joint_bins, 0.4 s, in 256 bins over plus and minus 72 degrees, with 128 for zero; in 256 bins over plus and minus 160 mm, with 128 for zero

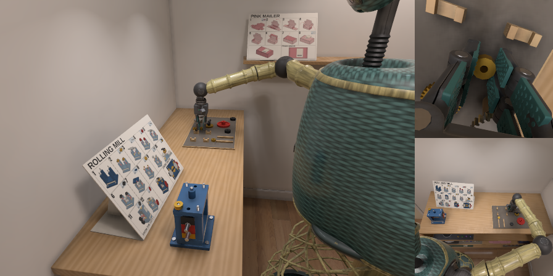R joints 99 47 67 85 98 74 -81, 845 -337 38, 0 1 -100, 89 46 0, 21. Torso joints 656. Base. Camera 43 771 624, 51 -74 -44, -83 -56 -1

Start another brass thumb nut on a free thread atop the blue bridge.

135 129 130 131 131 136 128 26 128 128 128 128
